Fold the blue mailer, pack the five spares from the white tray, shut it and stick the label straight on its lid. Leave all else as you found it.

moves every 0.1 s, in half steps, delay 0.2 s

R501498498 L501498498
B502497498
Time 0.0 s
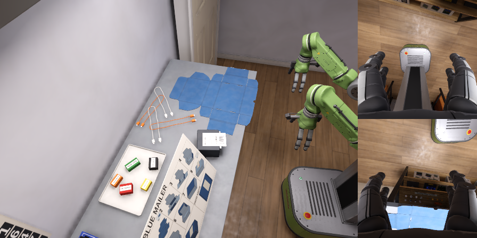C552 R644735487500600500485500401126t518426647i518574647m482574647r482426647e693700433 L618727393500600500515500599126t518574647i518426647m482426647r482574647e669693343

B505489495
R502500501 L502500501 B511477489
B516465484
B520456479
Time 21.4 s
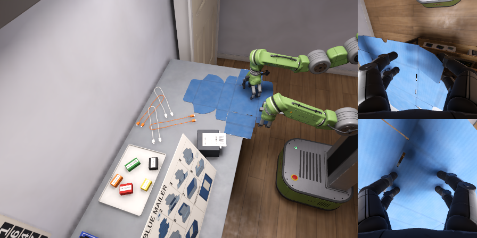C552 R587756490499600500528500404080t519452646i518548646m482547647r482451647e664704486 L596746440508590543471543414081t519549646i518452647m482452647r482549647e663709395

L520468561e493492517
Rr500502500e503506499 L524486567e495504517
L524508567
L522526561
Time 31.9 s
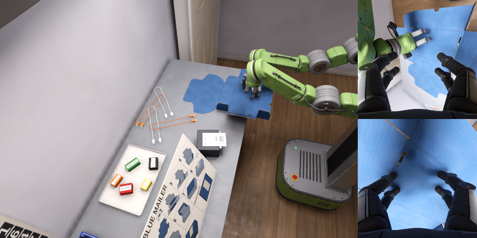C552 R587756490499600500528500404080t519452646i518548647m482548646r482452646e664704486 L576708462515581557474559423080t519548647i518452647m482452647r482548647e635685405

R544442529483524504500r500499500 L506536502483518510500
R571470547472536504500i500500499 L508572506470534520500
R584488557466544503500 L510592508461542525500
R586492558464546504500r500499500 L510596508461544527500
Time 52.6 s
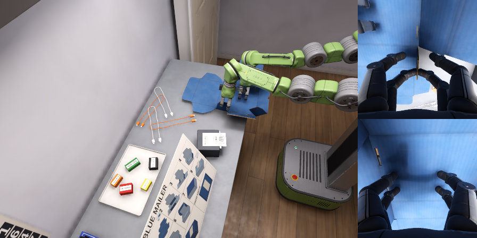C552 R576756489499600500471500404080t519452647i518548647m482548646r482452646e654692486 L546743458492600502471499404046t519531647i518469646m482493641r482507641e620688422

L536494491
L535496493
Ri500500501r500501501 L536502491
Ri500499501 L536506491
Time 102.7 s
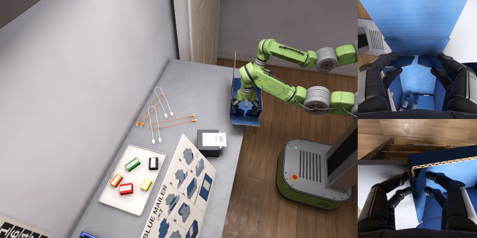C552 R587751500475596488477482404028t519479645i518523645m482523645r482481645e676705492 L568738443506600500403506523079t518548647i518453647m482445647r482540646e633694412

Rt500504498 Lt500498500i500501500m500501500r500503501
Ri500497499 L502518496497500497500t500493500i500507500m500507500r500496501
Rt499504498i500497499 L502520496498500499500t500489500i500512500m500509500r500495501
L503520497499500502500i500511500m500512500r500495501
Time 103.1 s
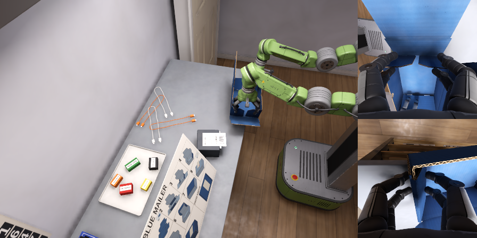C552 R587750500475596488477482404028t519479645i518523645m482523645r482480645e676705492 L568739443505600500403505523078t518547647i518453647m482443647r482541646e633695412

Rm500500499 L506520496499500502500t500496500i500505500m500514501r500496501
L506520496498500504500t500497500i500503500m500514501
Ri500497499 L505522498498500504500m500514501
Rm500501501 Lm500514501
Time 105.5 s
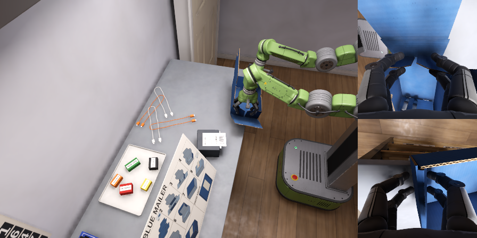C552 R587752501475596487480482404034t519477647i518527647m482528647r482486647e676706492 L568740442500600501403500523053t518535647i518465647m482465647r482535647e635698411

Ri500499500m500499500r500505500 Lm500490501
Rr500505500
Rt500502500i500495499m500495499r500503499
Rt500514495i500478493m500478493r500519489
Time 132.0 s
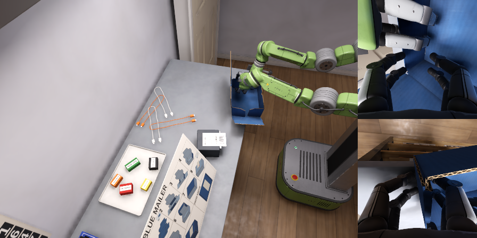C552 R586755503474596487478481404015t519488643i518519644m482522645r482496644e676707493 L570742495489575565488564424048t518532647i518468646m482468647r482531647e642698415

hold
Li500517498
hold
hold
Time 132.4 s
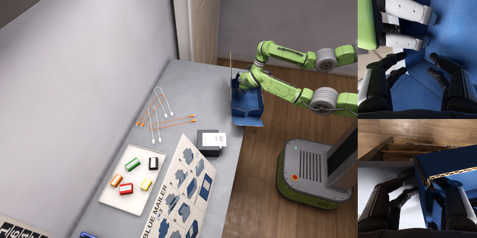C552 R586755503474596487478481404015t519488643i518519645m482522645r482496644e676707493 L570742496489575565488564424047t518532647i518469646m482468647r482531647e642698415

Li500517498
Li500517498
hold
Li500517498
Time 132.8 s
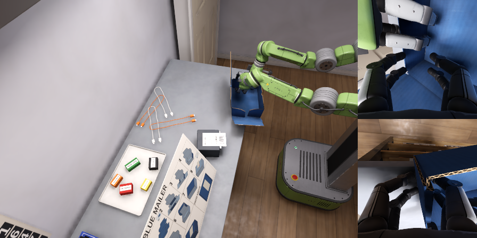C552 R586755503474596487478481404015t519488643i518519645m482522645r482496644e676707493 L570742495489575565488564424048t518532647i518468646m482468647r482531647e642698415

hold
hold
hold
hold
hold
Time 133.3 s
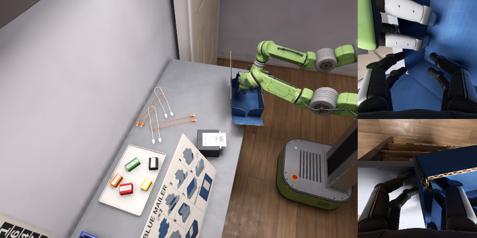C552 R586755503474596487478481404015t519488643i518519645m482522645r482496644e676707493 L570742495489575565488564424048t518532647i518468647m482468647r482531647e642698415

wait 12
R502504501
R502496501
R502488501
R500484500t500500501i500496500m500495499r500507498
R500488500 Li500518497
Rt500503500
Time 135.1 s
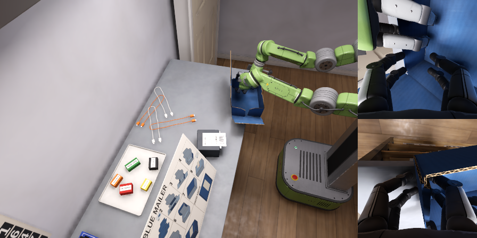C552 R586754503475596487478481404020t518483645i518519645m482522645r482495645e676706493 L570742496490575565488564424049t518532647i518467647m482468647r482531647e642698414

hold
hold
hold
Li500518497
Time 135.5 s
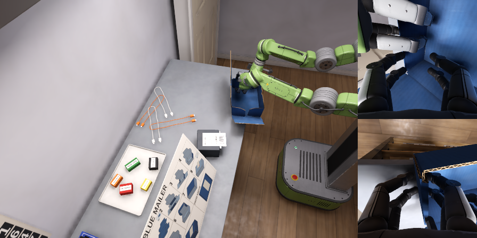C552 R586753503475596487478481404014t518486645i518517645m482520645r482496646e676706493 L570742496489575565488564424049t518532647i518467647m482468647r482531647e642698414

hold
hold
hold
Rt500501499i500497498m500495498r500509496 L505500493493498501500t500494500i500506500m500505500r500495500
Rt500506497i500490496m500489496r500515492 L505478487493496501500i500502500
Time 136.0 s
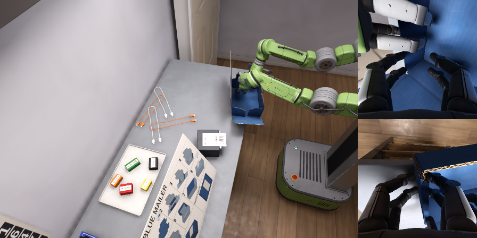C552 R586753503475596487478481404014t518486645i518516645m482520645r482496646e676706493 L570742496489575565488564424049t518532647i518468647m482468647r482531647e642698414

Rt500507497i500488495m500486495r500517491 L503464473490496502500i500499500m500505500r500495500
Rm500486495 L499454452488496504500t500496499i500507499m500506499r500494499
L497456425483498504500t500492497i500514497m500511497r500489497
Ri500492497m500486495 L493462404478500501500t500500499i500503500m500501500r500500501
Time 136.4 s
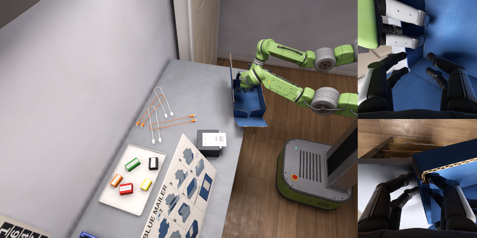C552 R586753503475596487478481404006t518490643i518513643m482519645r482498645e676706493 L570736490487579560490559420040t518526647i518471647m482474647r482526646e644697413

L492472395471500501500t500502501m500497501r500503501
L497478394468502499500
L508490397457504495500
L517500399447504491500
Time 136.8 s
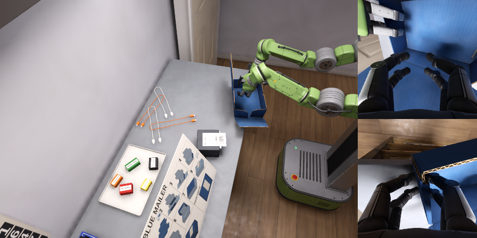C552 R586753503475596487478481404006t518491643i518513643m482519645r482498645e676706493 L569730468486588545489543411035t518526647i518475646m482475647r482525647e645693408

L527508401440504488500
L529510406440504488500
L521506439460504492500
hold
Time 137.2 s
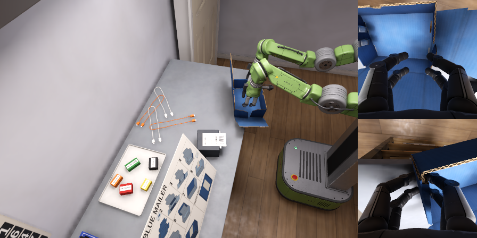C552 R586753503475596487478481404006t518491643i518513643m482519645r482498645e676706493 L573731447493599507488506401036t518526647i518474646m482474647r482526647e645687408

hold
L501500498
R503498499
hold
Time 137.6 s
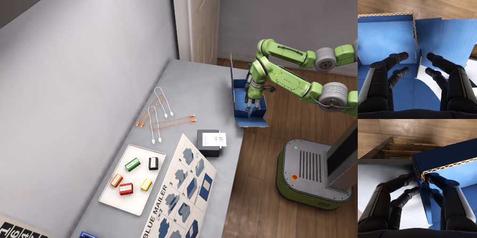C552 R586753503475596487478481404006t518491643i518513643m482519645r482498645e676706493 L574732444495600501487500401036t518526647i518474646m482474647r482526647e645686409

R503500499
L503500499
R503500499
hold
hold
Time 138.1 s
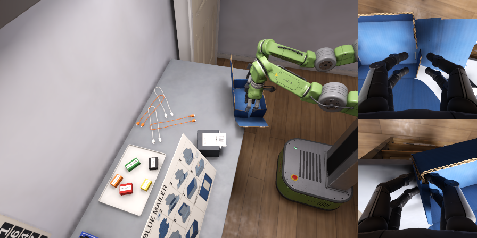C552 R586753503475596487478481404006t518491643i518513643m482519645r482498645e676706493 L574732443495600500487500401036t518526647i518474646m482474647r482526647e645686409

L509518493500494500500t500496500i500503500m500503500r500497500
L515538489500490500500t500494500i500505500m500505500r500495500
L515550491t500494500m500505500r500495500
L509550495500496500500t500494500i500505500m500505500r500495500
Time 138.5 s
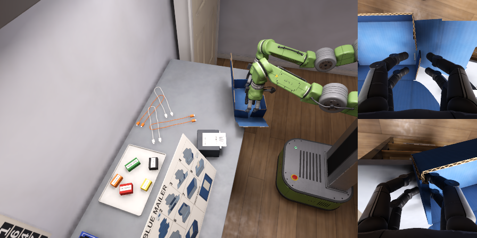C552 R586753503475596487478481404006t518490643i518513643m482519645r482498645e676706493 L575736442495600500490500400031t518523647i518476646m482476647r482524647e646688408

L505552498t500494500i500505500m500505500r500495500
L503546499t500494500i500505500m500505500r500495500e503530499
Re497498501 L502530501t500494500i500505500m500505500r500495500
L503514503t500494500i500505500m500506500r500495500
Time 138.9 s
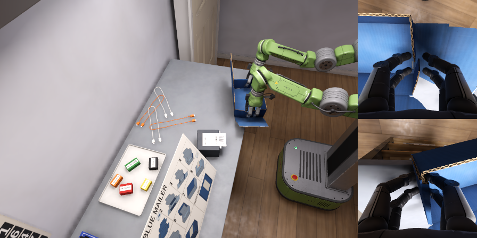C552 R586753503475596487478481404006t518491643i518513643m482519645r482498645e676707493 L576747442495600500492500400018t518515647i518482646m482482647r482518647e648694407

Rt500504498 L502502505t500494500i500505500m500505500r500495500
L505506504t500494500i500505500m500506500r500495500
L502504505t500494500i500505500m500506500r500495500
L502504505i500505500m500506500r500495500
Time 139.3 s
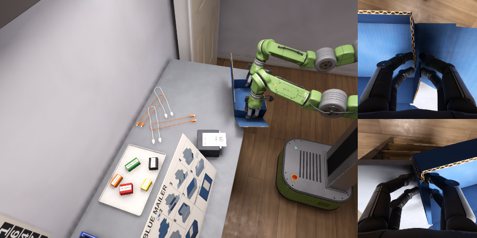C552 R586753503475596487478481404006t518491643i518513643m482519645r482498645e676706493 L576749443495600500492500400005t518508647i518487647m482488647r482513647e648695408

L502504505i500505500m500506500r500494500
L503504503t500499500i500500499m500505500r500494500
Lt500493496i500509496m500508496r500492496
L502506501t500481490i500524487m500524486r500477487
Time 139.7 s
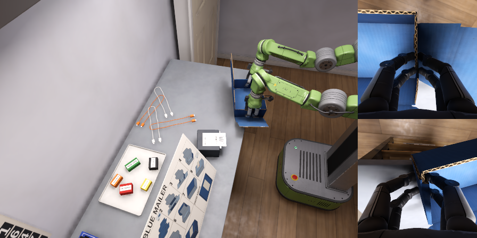C552 R586753503475596487478481404006t518491643i518513643m482519645r482498645e676706493 L576750444495600500492500400000t518506648i518490647m482493648r482509648e648695408

L502512501t500472482i500537475m500536473r500464474
L503516499t500471481i500540472m500538471r500462472
L503522499
L503528499t500473482m500537473
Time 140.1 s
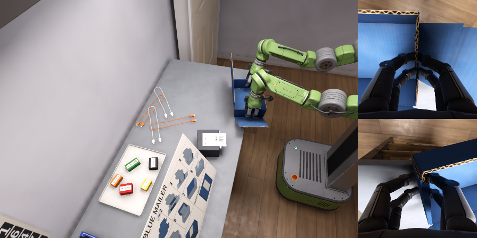C552 R587753503475596487478481404006t518491643i518513643m482519645r482498645e676706493 L576751444494600500492500400000t518503646i518490646m482495645r482507646e648695408

L503534499t501473481
Rt500503499 L503540497m500537473
L502538494
hold
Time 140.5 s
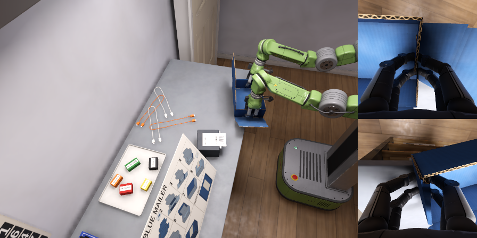C552 R587753503474596487478481404006t518491643i518513644m482519645r482498645e676706493 L576752445493600501492500400000t517502645i518490646m482495645r482507645e648696408

hold
L500536494497500492500
L500536494496502488500
L500536494498502484500
L500536494498500484500
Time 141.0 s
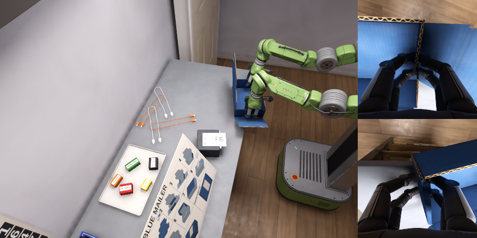C552 R587753503474596487478481404006t518491643i518513644m482519645r482498645e676706493 L576752445495600501492500400000t517502645i518490646m482495645r482507645e646695409

L499534491496500483500
L499534491495500485500
L501534492498500488500
L500532494499502493500
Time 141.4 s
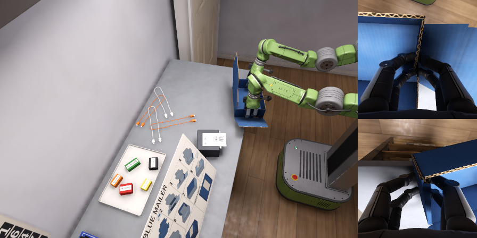C552 R587753503475596487478481404006t518491643i518513644m482519645r482498645e676706493 L576752445503600500492500400000t517502645i518490646m482495645r482507645e642693410

hold
hold
R497502501t500506497i500487494m500481493r500519489
Rt500515491i500475486m500469484r500530478
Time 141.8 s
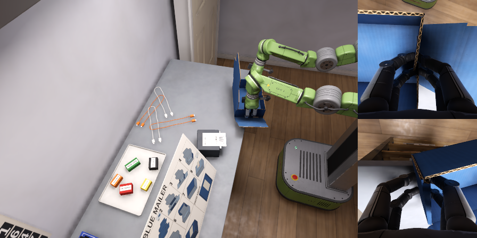C552 R587753503475596487478481404004t518492642i518512643m482519644r482499644e676706493 L576752445505600500492500400000t517502645i518490646m482495645r482507645e641692411

Rt500517490i500471483m500465481r500534474
R496502500i500470482m500465480 L503532493
hold
Rm500465480
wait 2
L503518493t501486492i500522489m500521489r500479489
L503504493t500501500i500501500m500501500r500499500
L502500494498500504500i500499500m500499500r500501500
L504498495500500511500t500501500i500499500m500499500
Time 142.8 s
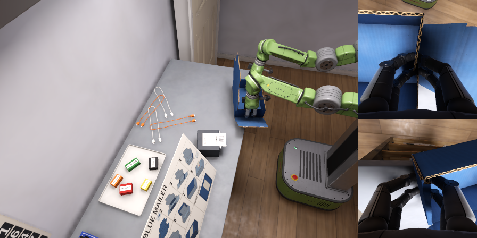C552 R587753503475596487478481404003t518493642i518512643m482518644r482499644e676706493 L576752445506600500492500400000t517502645i518490646m482495645r482508645e641692411

L509494499500500515500t500501499i500499499m500499499r500501499
L508486501504500517500t500502499i500498499m500499499r500501499
L512464498510500517500t501512500i500492500m500491500r500509500
R503500499500500500500 L514442497516500518500t501520501i500485501m500485501r500517501
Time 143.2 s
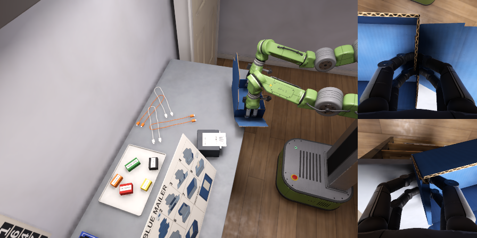C552 R586754503475596487479481404003t518492642i518512643m482518644r482499644e676706493 L576751445498600500492500400002t517505646i518487646m482492645r482510645e647695408

L517432496521498517500t501521501i500482501m500480501r500520501e539506473
L513434499522498514500t501517501i500484501m500482501r500517501
L498446521527498509500i500491500r500509500
L481458546531500504500i500497500r500503500
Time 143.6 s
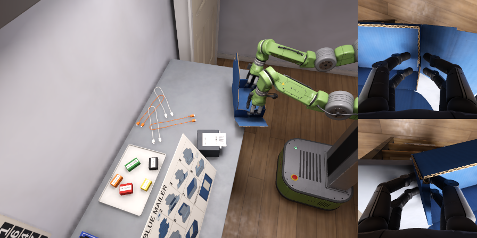C552 R587754503475596487479482404003t518492642i518512643m482518644r482499644e676707493 L579739445484598513493511401037t518525646i518473647m482477646r482526646e656696403

L467472569535500499500
L461480581536500498500i500501500
L468490586533500499500
L480498589530500500500
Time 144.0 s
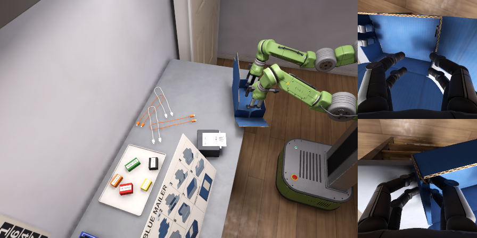C552 R587754503475596487479482404003t518492642i518512643m482518644r482499644e676707493 L574731456482592534493533406049t519532647i518467647m482469646r482532646e651694404

L494508593527500498500
L503514597524500499500
L507522596520500500500
L510526591517500501500
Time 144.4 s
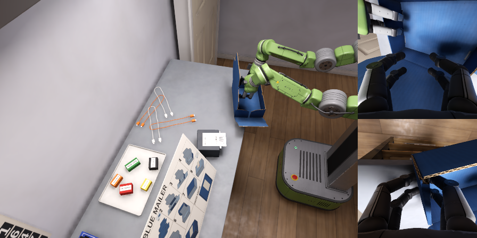C552 R587754503475596487479482404003t518492642i518512643m482518644r482499644e676707493 L570731476484584552494552415048t519532647i518468647m482468646r482532646e646696409

L509532562513500501500
L507538531508500501500
L504526510
hold
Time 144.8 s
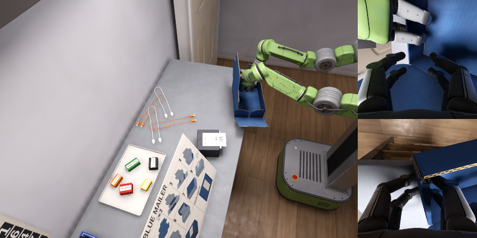C552 R587754503475596487479482404003t518492642i518512643m482518644r482499644e676707493 L571737493484578560494560420048t519532647i518468647m482468646r482532646e646698413

hold
hold
L502508501
L502514501
